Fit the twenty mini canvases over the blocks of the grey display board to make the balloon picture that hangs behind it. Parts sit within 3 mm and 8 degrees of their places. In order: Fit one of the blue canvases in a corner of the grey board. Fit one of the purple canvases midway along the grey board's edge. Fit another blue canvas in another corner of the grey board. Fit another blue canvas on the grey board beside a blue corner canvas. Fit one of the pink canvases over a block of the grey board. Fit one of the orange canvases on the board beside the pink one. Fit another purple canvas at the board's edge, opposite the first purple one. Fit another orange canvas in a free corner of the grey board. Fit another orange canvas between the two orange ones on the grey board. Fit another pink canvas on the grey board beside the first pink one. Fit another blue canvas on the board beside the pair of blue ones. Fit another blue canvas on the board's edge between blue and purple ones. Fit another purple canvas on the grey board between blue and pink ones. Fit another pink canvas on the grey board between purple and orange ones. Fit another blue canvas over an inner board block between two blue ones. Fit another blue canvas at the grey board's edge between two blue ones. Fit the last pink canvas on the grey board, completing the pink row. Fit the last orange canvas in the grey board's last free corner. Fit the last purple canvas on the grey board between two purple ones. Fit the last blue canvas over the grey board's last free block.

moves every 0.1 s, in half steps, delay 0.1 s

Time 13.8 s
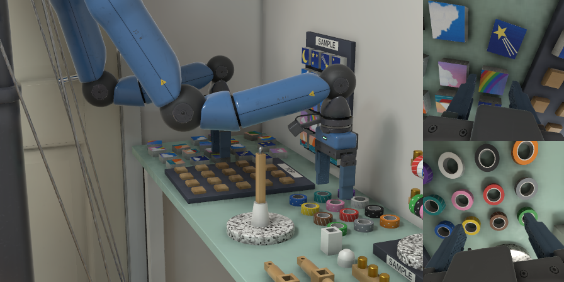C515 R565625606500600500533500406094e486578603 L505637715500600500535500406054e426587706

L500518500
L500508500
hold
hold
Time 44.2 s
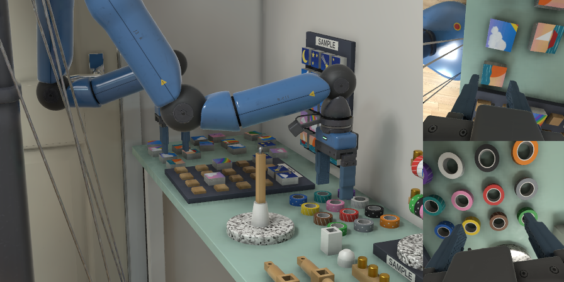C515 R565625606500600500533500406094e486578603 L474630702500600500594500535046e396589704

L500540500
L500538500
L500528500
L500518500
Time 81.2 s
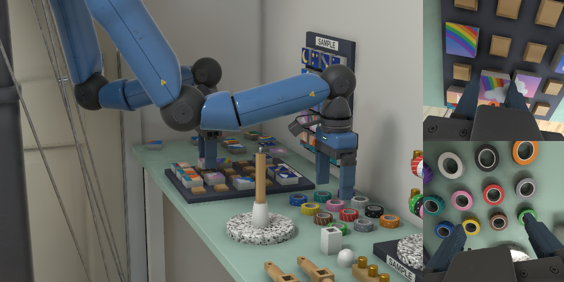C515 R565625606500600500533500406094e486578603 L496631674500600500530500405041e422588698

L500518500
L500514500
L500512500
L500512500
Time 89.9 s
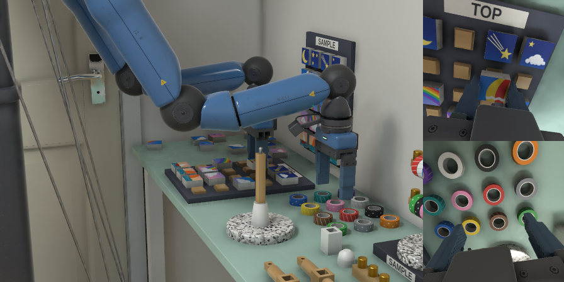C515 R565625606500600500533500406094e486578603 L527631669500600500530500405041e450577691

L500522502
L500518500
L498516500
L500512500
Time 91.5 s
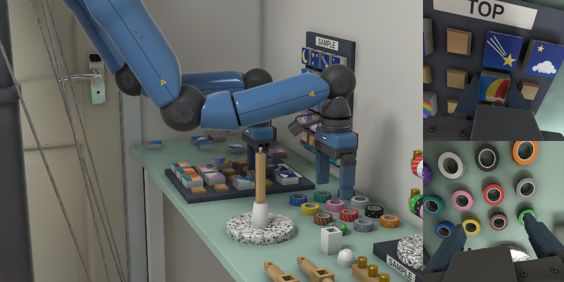C515 R565625606500600500533500406094e486578603 L527637669500600500530500405041e450577691

hold
hold
L500490500
L500468500
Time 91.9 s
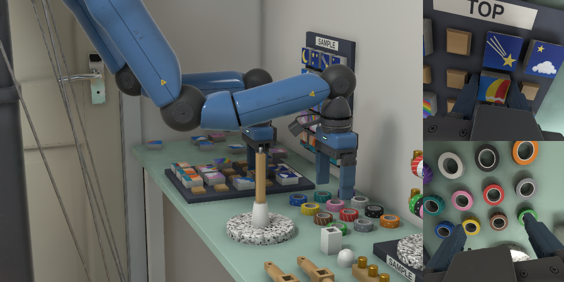C515 R565625606500600500533500406094e486578603 L527637669500600500530500405046e450577691

L499450506
L495448521
L492462543
L488482573500496502500
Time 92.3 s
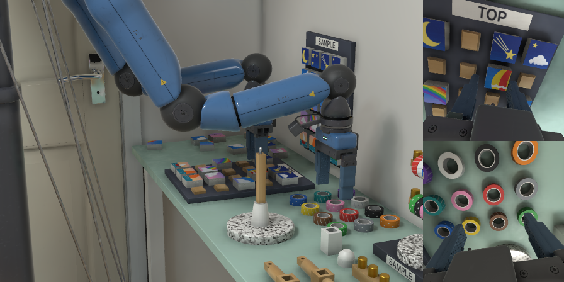C515 R565625606500600500533500406094e486578603 L527627672501600500530500405046e450577692

L484496597500494502500
L483500611500494500500
L481500619502494500500
L481500621502494500500
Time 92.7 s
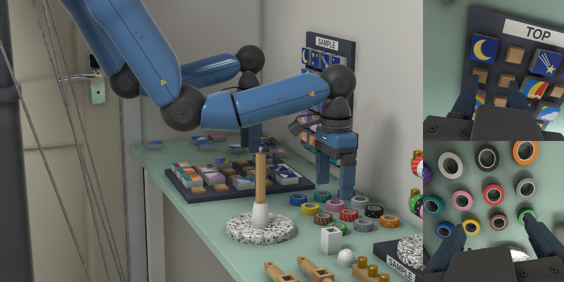C515 R565625606500600500533500406094e486578603 L523626694500600499534499406046e445580699

L481500621502494500500
L481500621500494500500
L482502617500496500500
L484508607502496500500
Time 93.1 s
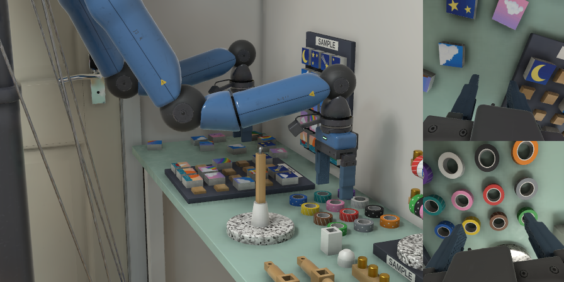C515 R565625606500600500533500406094e486578603 L519626721500600499538499408046e441582708

L487516587502496500500
L491518559502496500500
L494514534
L497506512
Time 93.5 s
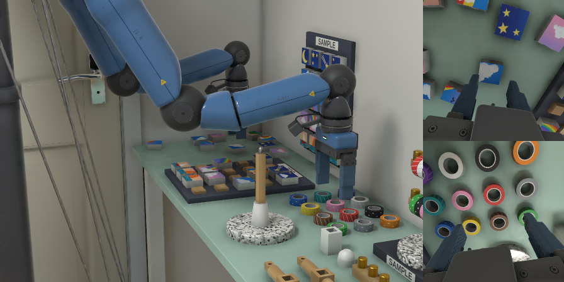C515 R565625607500600500533500406094e486578603 L516629738500600500541500409046e440582714

hold
hold
hold
L502516500500500500510
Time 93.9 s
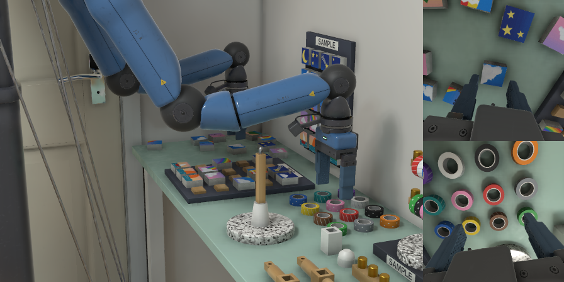C515 R565625606500600500533500406094e486578603 L516630738500600500541500409046e440582714

L502534500
L500540500
L500536500
L500528500
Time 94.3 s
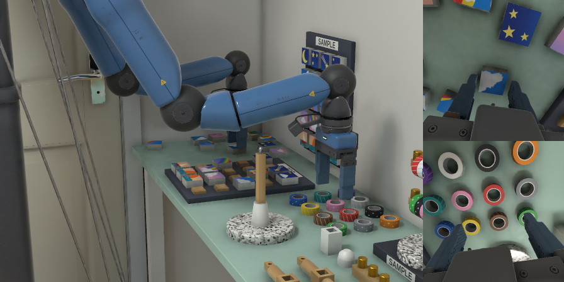C515 R565625606500600500533500406094e486578603 L516637738500600500541500409056e440582714

L500518500
L500508500
hold
hold
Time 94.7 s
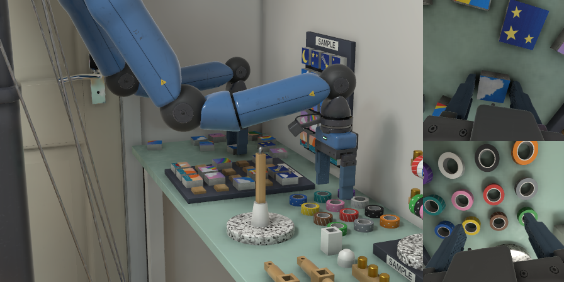C515 R565625606500600500533500406094e486578603 L516640738500600500541500409056e440582714

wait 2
L498500500500500500460
L498500500500500500460
L500498500500500500460
hold
L500500500500500500460
L500500500500500500490
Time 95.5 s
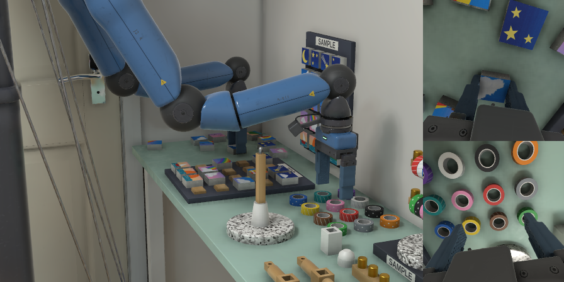C515 R565625606500600500533500406094e486578603 L516640738500600500541500409041e440582714

L500488500500500500490
L500466500500500500490
L498444498500506500500
L499430494500516500500
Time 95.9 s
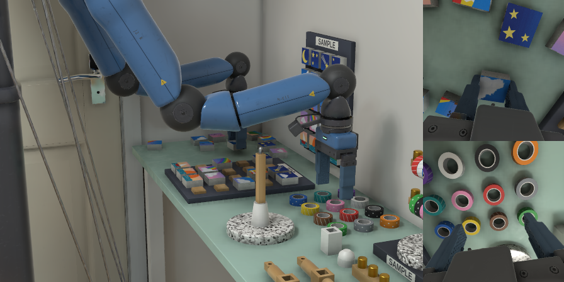C515 R565625606500600500533500406094e486578603 L516635738500600500540500408041e440582714

L500440484500534500500
L502466474500554500500
L502488466500572500500
L502498462500586500500
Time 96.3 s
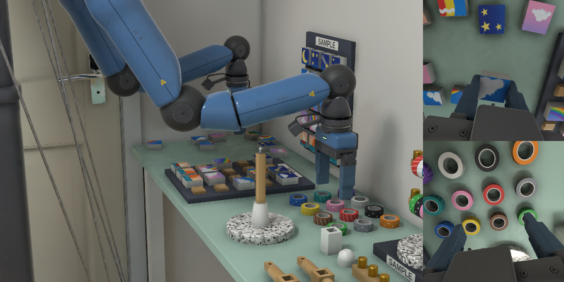C515 R565625606500600500533500406094e486578603 L516625734500600500509500400041e441582713

L501500459500592500500
L501500457500594500500
L501500457500594500500
L501500457500594500500
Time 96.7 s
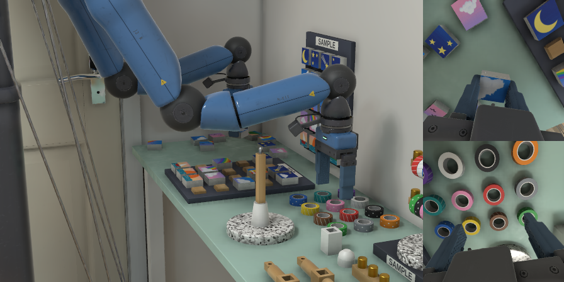C515 R565625606500600500533500406094e486578603 L517625725500600500443500418041e440582710

L501500457500594500500
L501500457500594500500
L501500457500592500500
L501498457500592500500
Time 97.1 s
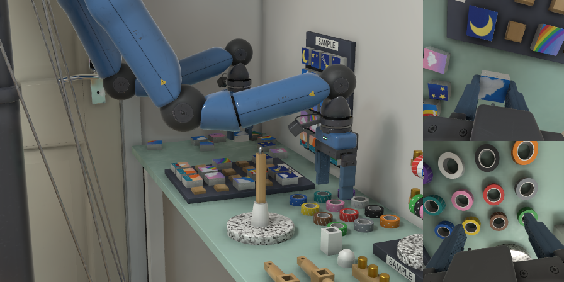C515 R565625606500600500533500406094e486578603 L517625715500600500403500475041e440583707

L503498458500594500500
L503500458500594500500
L501500457500594500500
L501500457500594500500
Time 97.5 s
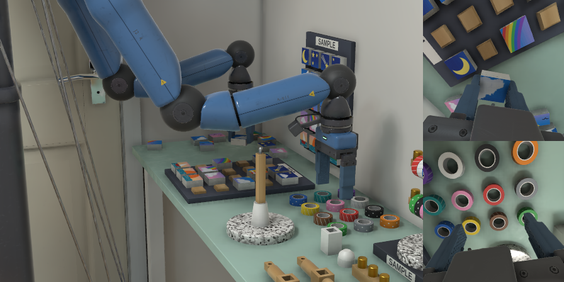C515 R565625606500600500533500406094e486578603 L518625706500600500411500545041e440583704

L501502461500588500500
L502510464500582500500
L502516472500564500500
L500518482498542500500
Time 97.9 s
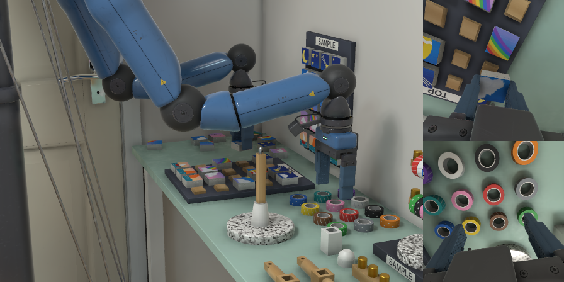C515 R565625606500600500533500406094e486578603 L519626698500600500455500590041e440583702

L500514490498524500500
L501506496500510500500
hold
L498498500
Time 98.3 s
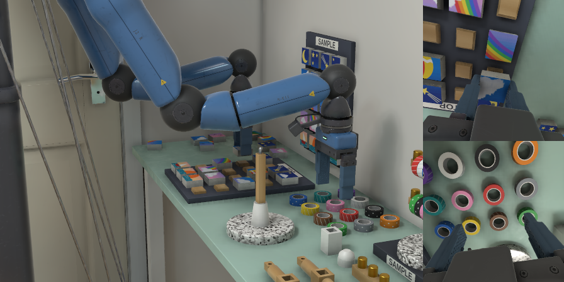C515 R565625606500600500533500406094e486578603 L519629696500600500470500595041e440583701

hold
L498506500
L500518502
L500524502
L500524500
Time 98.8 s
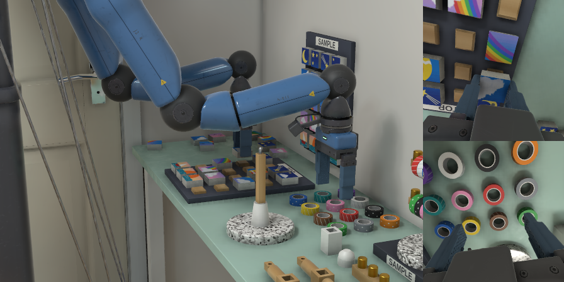C515 R565625606500600500533500406094e486578603 L519631696500600500470500595041e440583701

L498520500
L498516500
L500512500
L498512500
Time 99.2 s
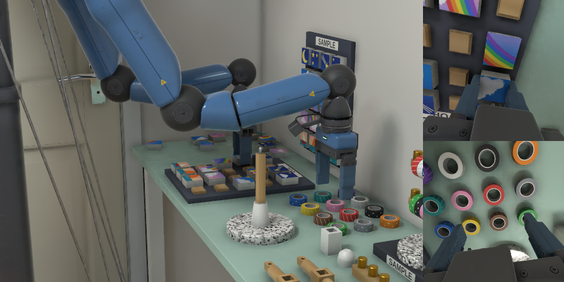C515 R565625606500600500533500406094e486578603 L519635696500600500470500595041e439583701

L498510500
hold
hold
L500500500
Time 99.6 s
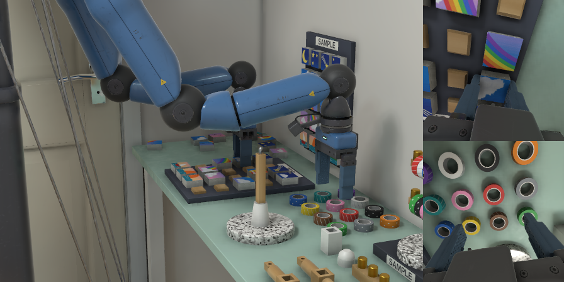C515 R565625606500600500533500406094e486578603 L519637696500600500470500595041e439583701

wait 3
L500500500500500500510
L500500500500500500505
hold
hold
L500498500
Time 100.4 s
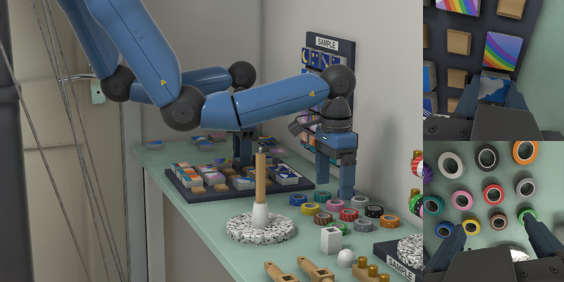C515 R565625606500600500533500406094e486578603 L519637696500600500470500595046e439583701

L500480500
L498458502
L493450511500492500500
L486454526500480500500
